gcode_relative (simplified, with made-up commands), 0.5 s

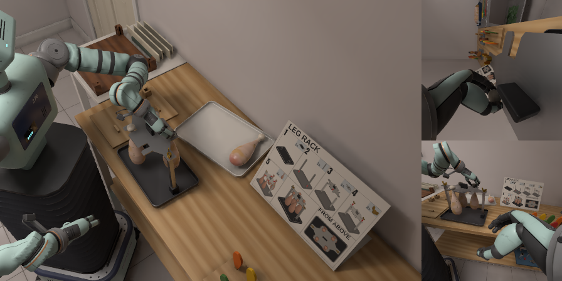R 342 -276 250, -33 50 -80, 84 55 0, 46, tips 12 10 105, 18 68 105, 4 69 105. L 489 121 233, 42 43 -80, -72 70 0, 21, tips 12 -23 104, 18 -56 105, 3 -56 105. Base. Camera 815 -722 1262, -13 62 -77, 98 20 0

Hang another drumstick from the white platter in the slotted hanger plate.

T1 G91 G1 X-0.1 Y-0.3 Z-0.1
T2 G91 G1 X0.0 Y0.0 Z0.0 A0.0 B0.0 C0.0 S29.9
T2 M100 (thumb) 0.2 16.0 3.3
T2 M100 (index) 0.6 -12.4 2.5
T2 M100 (middle) -0.2 -9.9 1.6
